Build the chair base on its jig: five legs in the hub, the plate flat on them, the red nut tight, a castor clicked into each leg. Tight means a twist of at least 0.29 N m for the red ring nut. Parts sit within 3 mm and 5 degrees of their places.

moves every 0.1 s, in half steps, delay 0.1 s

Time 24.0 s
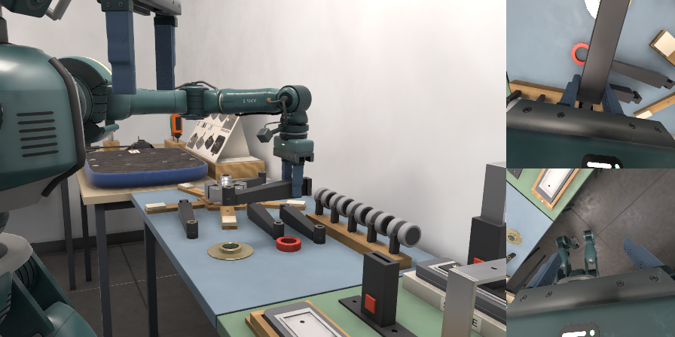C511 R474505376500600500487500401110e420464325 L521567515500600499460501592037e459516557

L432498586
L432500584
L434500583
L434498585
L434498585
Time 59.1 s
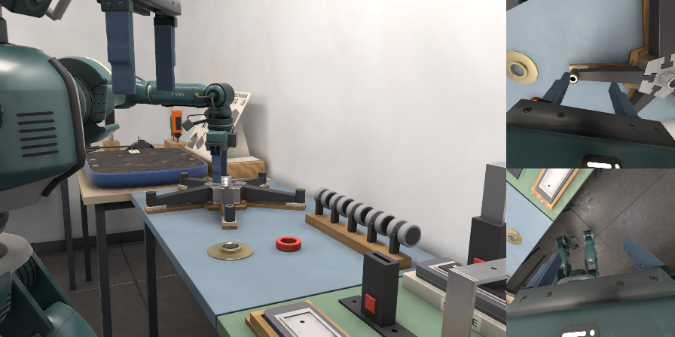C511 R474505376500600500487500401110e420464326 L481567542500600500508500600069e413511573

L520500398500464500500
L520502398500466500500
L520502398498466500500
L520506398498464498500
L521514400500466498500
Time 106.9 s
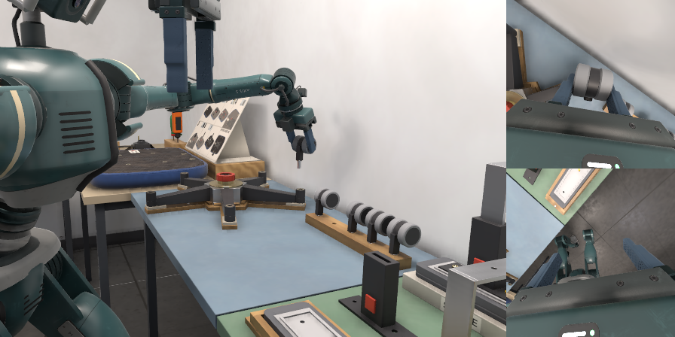C511 R484505387500600500488500401110e430464337 L537552588531589534574500433051e446514580

L459500603502476500500
L457500602502476500500
L457498602502476500500
L459498601502478500500
L459500603502478500500
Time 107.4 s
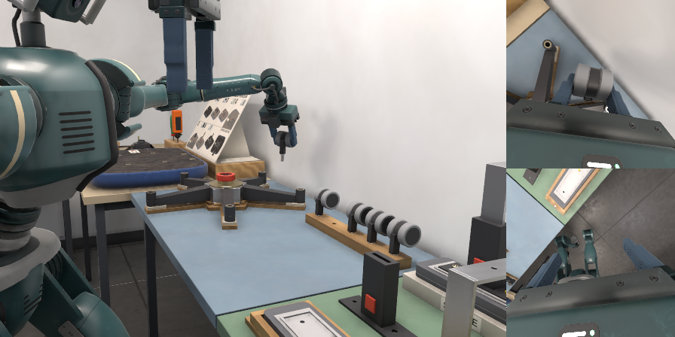C511 R484505387500600500488500401110e430464337 L525552616523588541587500451051e439513582

L459500601500476498500
L458500599502476498500
L458504599502478500500
L461522593502480500500
L467544578502482500500
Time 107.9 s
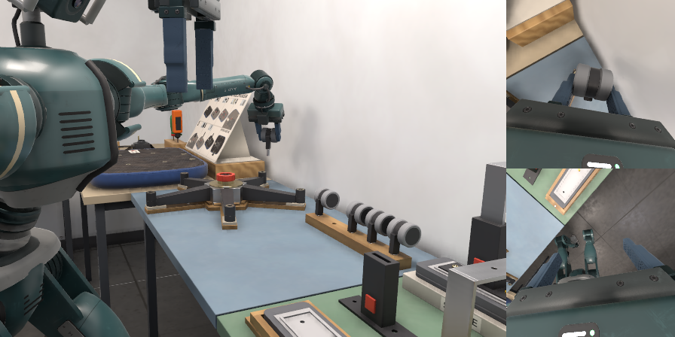C511 R484505387500600500488500401110e430464337 L514554643514588545596500471051e441513582

L481562545502488500500
L496568513
L500546500
hold
hold
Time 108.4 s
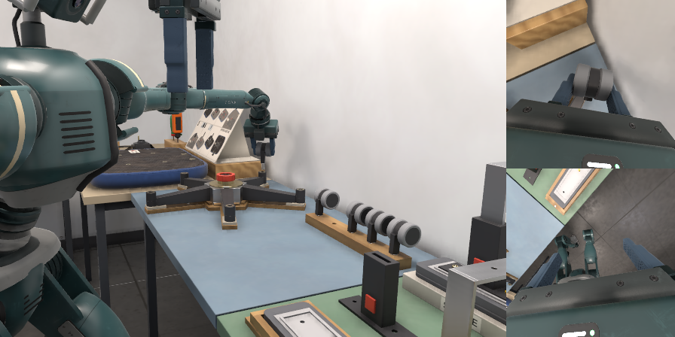C511 R484505387500600500487500401110e430464337 L511567650512587547597500476051e443515581

hold
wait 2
L500502502
L499506504
L498508502
L500506500
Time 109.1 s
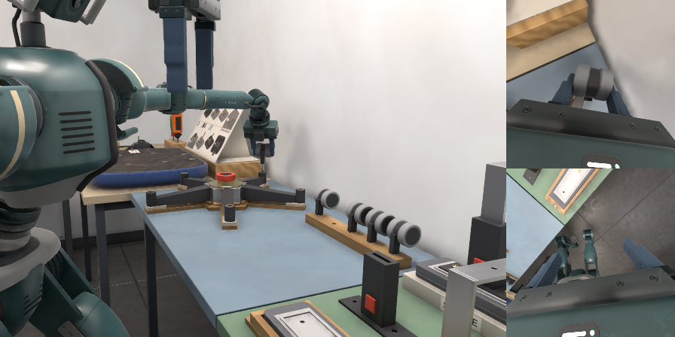C511 R484505387500600500488500401110e430464337 L511568650512588547597500476051e443515581

L500510500
L500518500
L500526500
L502534500
L500534500
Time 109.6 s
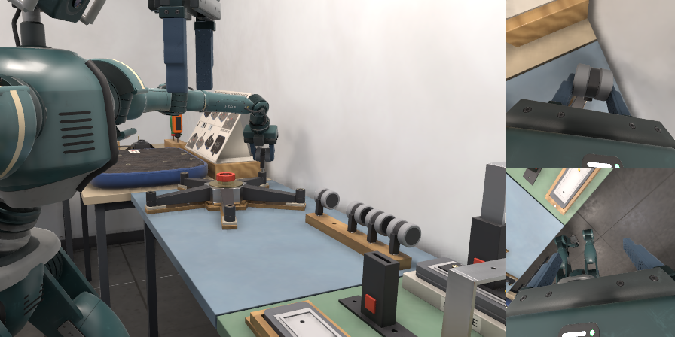C511 R484505387500600500488500401110e430464337 L511573650512587547597500476051e444516581

L500532500
L500536500
L502544500
L502546500
hold
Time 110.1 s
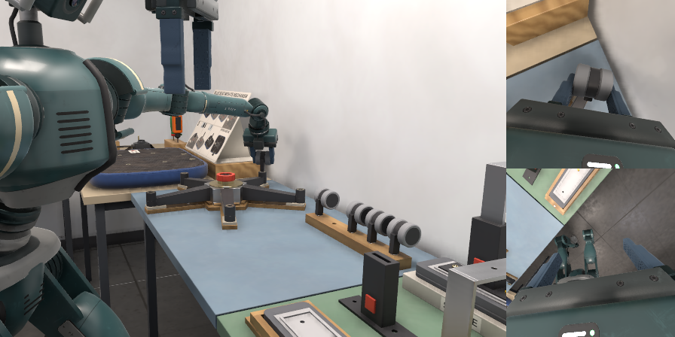C511 R484505386500600500488500401110e430464337 L511574650513587548597499476051e445517581

hold
L502526500
L502508500
L502498500496502503500
L500492500
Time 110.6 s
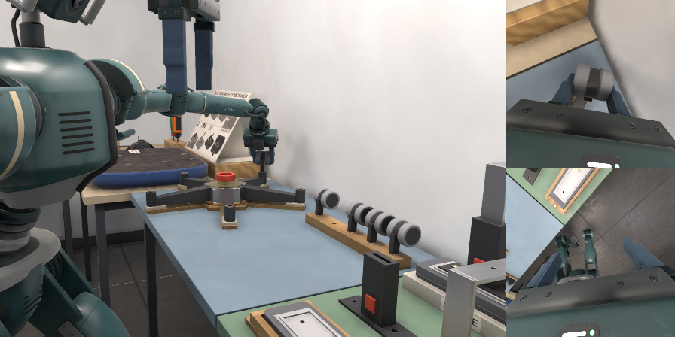C511 R484505387500600500487500401110e430464337 L511574650512587548597500476051e443517581

hold
hold
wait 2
L500496500
L500500500496500501519
hold
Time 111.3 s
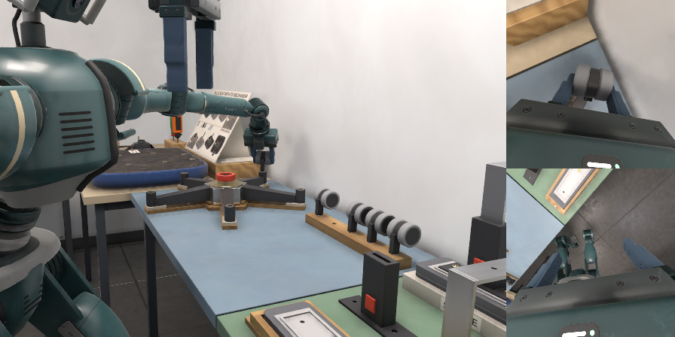C511 R484504387500600500488500401110e430464337 L511574650512587548597500475052e444517581

hold
L500502500
L500496498
L495468483
L493440467
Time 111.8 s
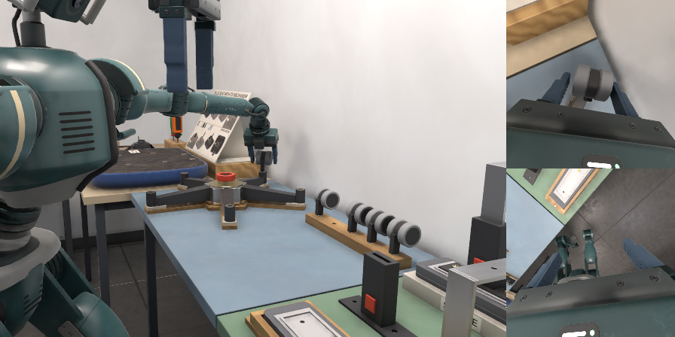C511 R484505387500600500488500401110e430464337 L511573649512588547597500475070e442516581

L498428450502506500500
L511436436500512502500
L524462419500518502500
L536486404498524500489
L541498397498528500500
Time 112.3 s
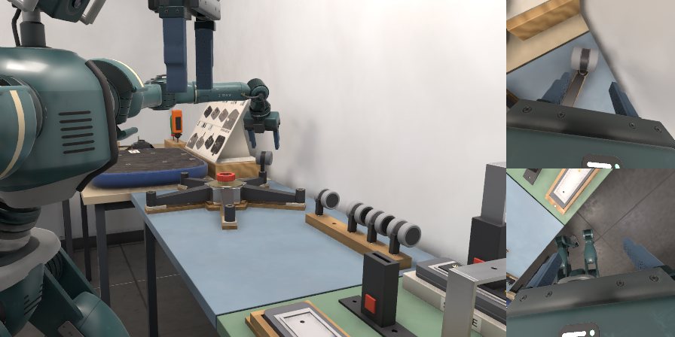C511 R484505387500600500487500401110e430464337 L514559632517588545594500465070e434512583

L541500397498528500500
L541502395498528502500
L541502395498528502500
L543502394498530500500
L543502394498530500500
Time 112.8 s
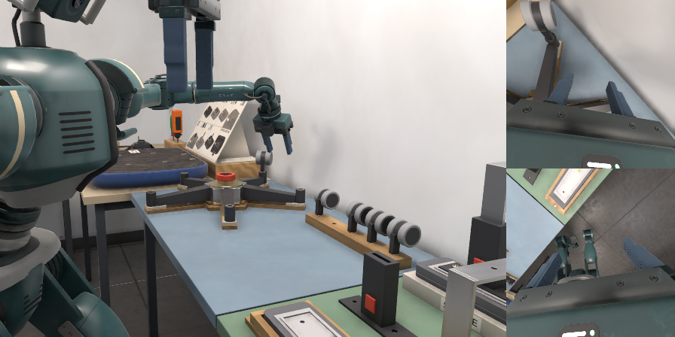C511 R484505387500600500488500401110e430464337 L525559603527588538581501442059e436513583

L541500395498528500500
L540502393498528500500
L539502395498528502500
L541500395498528502500e549508487
L541500397498528500500e550504484
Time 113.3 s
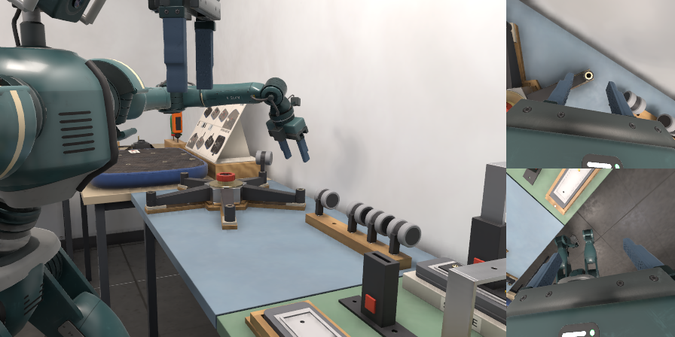C511 R484505387500600500488500401110e430464337 L536559574535589529563501422059e447516580

L539504395498528500500
L537520399498526502500
L533538410498524502500
L522560442498516500500
L510566472
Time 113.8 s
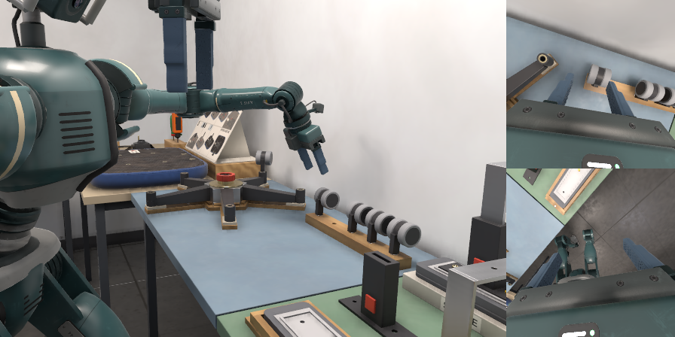C511 R484505387500600500487500401110e430464337 L546564548540590519542500409059e459519574

L503544491500502500500
L500516500
hold
hold
L511526504500502500500
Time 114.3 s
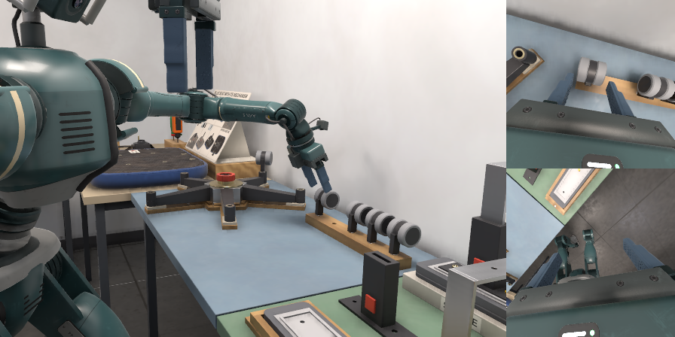C511 R484505387500600500488500401110e430464337 L547572546540590518541500409059e460521574

L522552509500504498500
L522556511
L517540507
L509520505500500500500
hold
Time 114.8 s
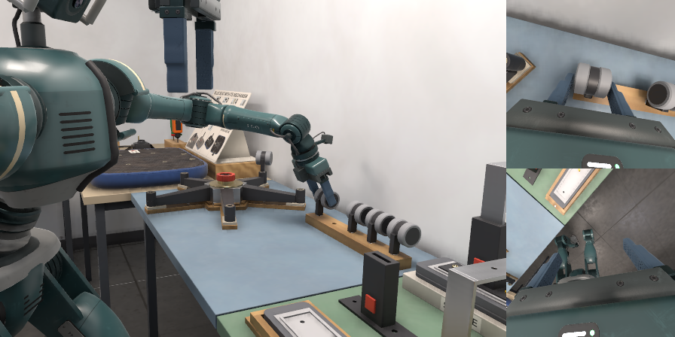C511 R484505387500600500488500401110e430464337 L551583548541589517539500408059e462524572

L500500500
L500500500500500500460
L500500500500500500460
L500500500500500500460
L500500500500500500490
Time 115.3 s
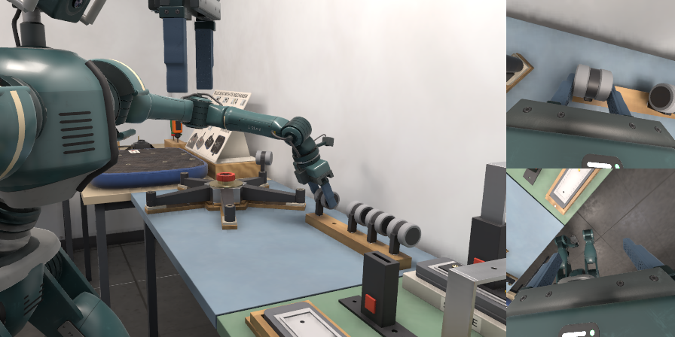C511 R484505387500600500487500401110e430464337 L552583548541589517539500408051e462524572

L500496500500500500490
L500476500500500500490
L502452500
L502440500
L502446500
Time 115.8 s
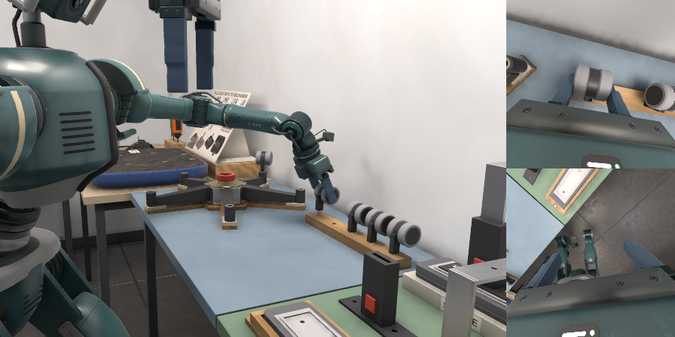C511 R484505387500600500487500401110e430464337 L552576548541589517539500408051e462522572

L502466502
L500488502
hold
hold
L500468500
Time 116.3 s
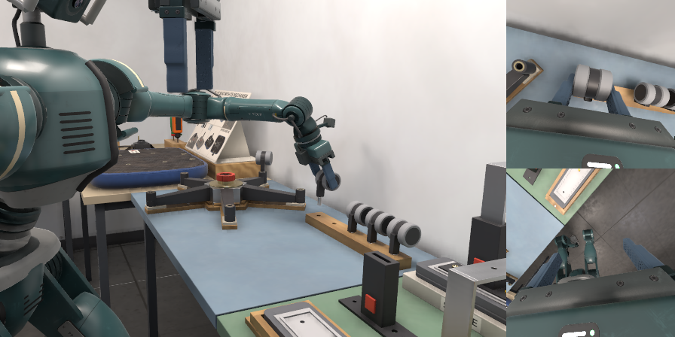C511 R484505387500600500488500401110e430464337 L552570549541589517539500408051e462521572

L499434504
L493418521500502500500
L487424546500506498500
L481448572500508498500
L477474588502508498500
